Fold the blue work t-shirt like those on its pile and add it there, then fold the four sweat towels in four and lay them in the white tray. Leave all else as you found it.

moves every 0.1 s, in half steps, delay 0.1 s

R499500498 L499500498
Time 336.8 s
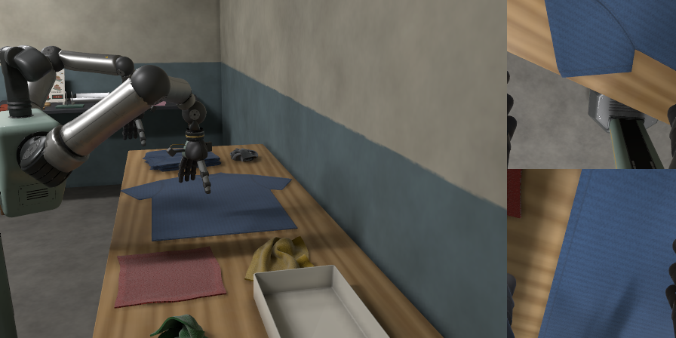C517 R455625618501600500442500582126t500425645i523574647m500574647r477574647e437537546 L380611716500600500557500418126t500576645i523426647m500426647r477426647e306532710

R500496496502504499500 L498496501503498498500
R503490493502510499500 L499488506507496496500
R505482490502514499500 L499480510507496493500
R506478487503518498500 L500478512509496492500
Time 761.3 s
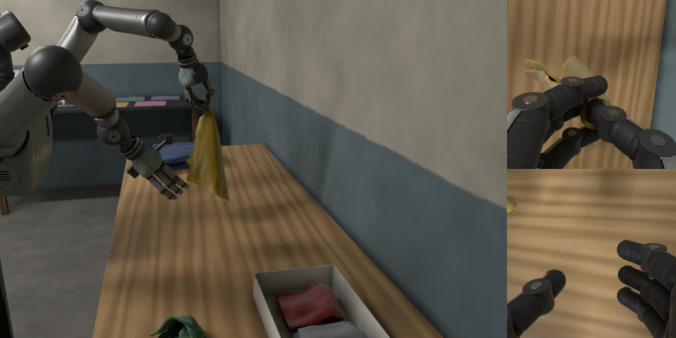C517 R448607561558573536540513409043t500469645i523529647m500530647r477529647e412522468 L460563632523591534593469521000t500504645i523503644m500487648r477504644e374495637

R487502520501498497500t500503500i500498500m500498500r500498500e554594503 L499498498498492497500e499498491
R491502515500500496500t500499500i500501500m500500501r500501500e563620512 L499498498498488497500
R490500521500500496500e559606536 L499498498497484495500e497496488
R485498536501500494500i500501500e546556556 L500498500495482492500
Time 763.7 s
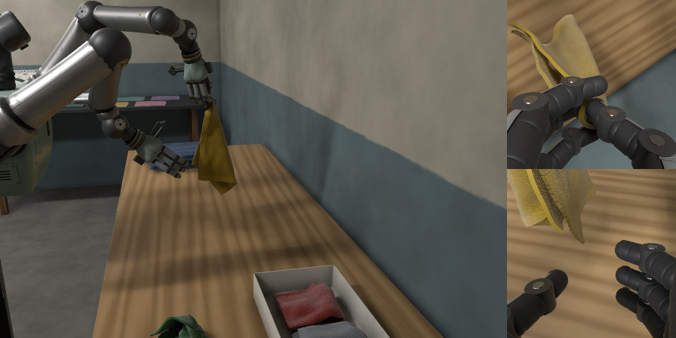C517 R441608608570562535545500411040t500471644i523528647m500528646r477528647e417515535 L463560631522592534530461587000t500504645i523503644m500486648r477503644e376495632

R499500498500500500500
hold
R497500499
hold
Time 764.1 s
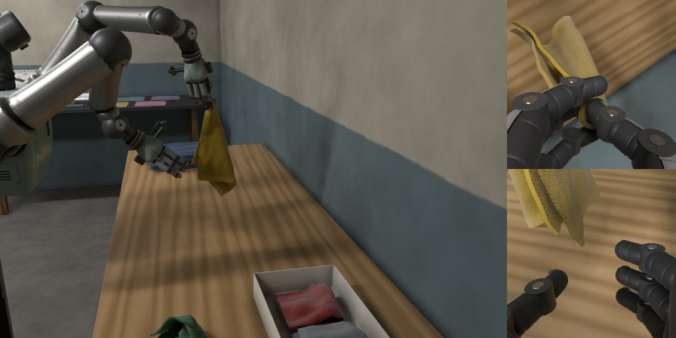C517 R442608608570562536545500411040t500471644i523528647m500528646r477528647e417515535 L463560631522592534530461587000t500504645i523503644m500486648r477503644e376495632

hold
hold
hold
hold
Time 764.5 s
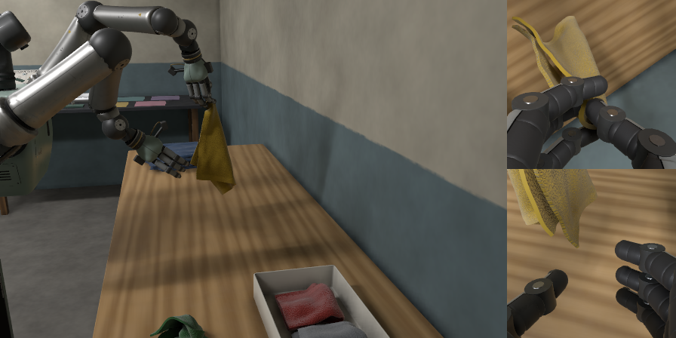C517 R442608608570562536545500411040t500471644i523528647m500528646r477528647e417515535 L463560631522592534530461587000t500504645i523503644m500486648r477503644e376495632

hold
hold
hold
hold
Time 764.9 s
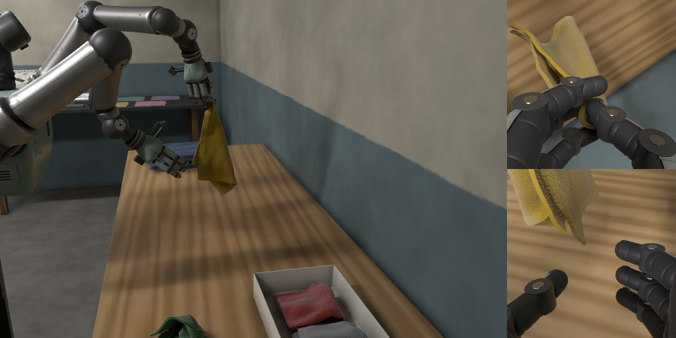C517 R442608608570561536545500411040t500471644i523528647m500528646r477528647e417515535 L463560631522592534530461587000t500504645i523503644m500486648r477503644e376495632

hold
hold
hold
hold
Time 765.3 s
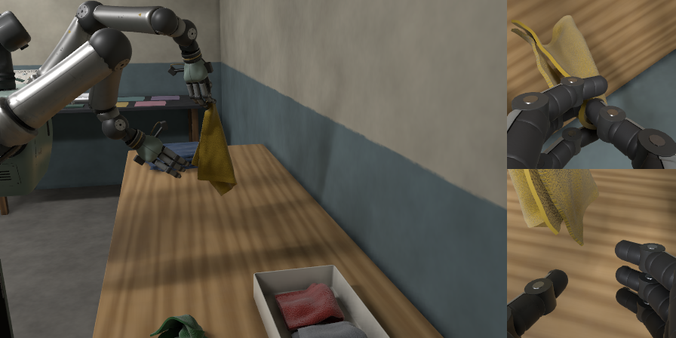C517 R442608608570561536545500411040t500471644i523528647m500528646r477528647e417515535 L463560631522592534530461587000t500504645i523503644m500486648r477503644e376495632

hold
hold
hold
hold
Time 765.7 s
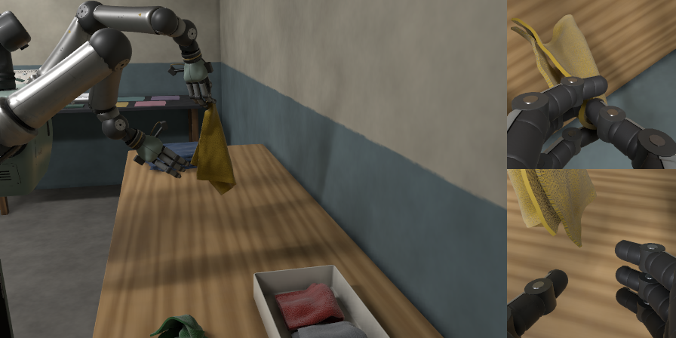C517 R442608608570561536545500411040t500471644i523528647m500528646r477528647e417515535 L463560631522592534530461587000t500504645i523503644m500486648r477503644e376495632

hold
hold
hold
hold
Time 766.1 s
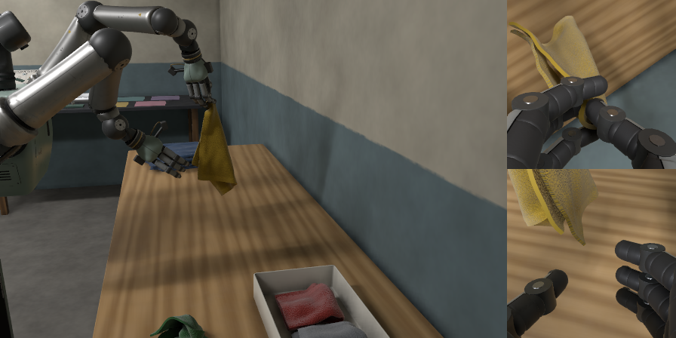C517 R442608608570561536545500411040t500471644i523528647m500528646r477528647e417515535 L463560631522592534530461587000t500504645i523503644m500486648r477503644e376495632

hold
hold
hold
hold
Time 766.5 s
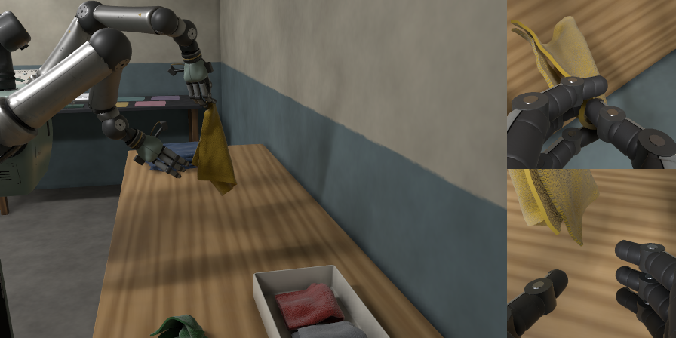C517 R442608608570561536545500411040t500471644i523528647m500528646r477528647e417515535 L463560631522592534530461587000t500504645i523503644m500486648r477503644e376495632

hold
hold
hold
hold
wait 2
